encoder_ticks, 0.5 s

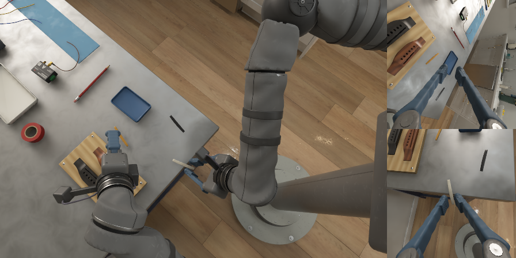R joints 97 -4 -118 102 -149 94 97, 505 79 28, 57 -10 -82, -17 -99 0, 15. L joints 51 24 -31 88 -144 87 24, 705 90 165, 49 -59 -64, 5 -71 70, 20. Camera 475 172 735, 8 -28 -96, -96 -28 0
3150,1999,704,3203,350,3114,3155,15,2625,2322,1698,3054,405,3034,2322,20

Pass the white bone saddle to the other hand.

3125,1998,686,3187,332,3092,3151,15,2625,2322,1698,3054,405,3034,2322,20
